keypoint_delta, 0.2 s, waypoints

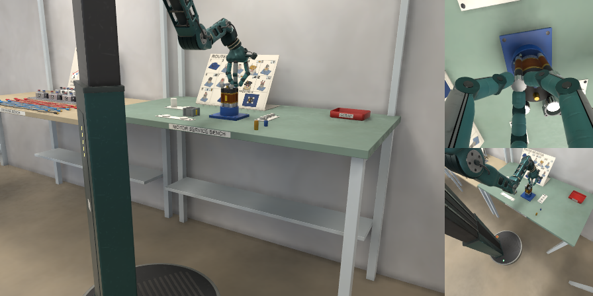R 64 165 1685, -1 100 -1, -94 -1 -33, 16, tips 0 -16 152, 14 8 152, -14 8 151. Base. Camera 1166, 0 26 96, 100 0 0

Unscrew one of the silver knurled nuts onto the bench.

R500500498481499505520499499t500508496i490494495m510494495 B500500500
